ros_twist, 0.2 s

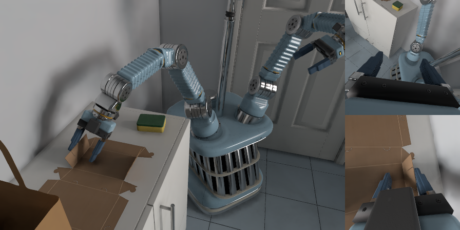R 294 -774 32, 16 -63 -76, -65 -65 40, 60. L 350 69 165, -31 -78 -54, -95 28 13, 94. Camera 950 -808 593, -72 38 -58, 47 88 -1

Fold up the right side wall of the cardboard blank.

right_twist: {linear: {x: -0.025, y: -0.026, z: 0.023}, angular: {x: 0.22, y: -0.23, z: 0.01}}
right_gripper: {position: 0.068}
left_twist: {linear: {x: -0.001, y: -0.003, z: 0.000}, angular: {x: 0.00, y: 0.00, z: 0.00}}
left_gripper: {position: 0.094}
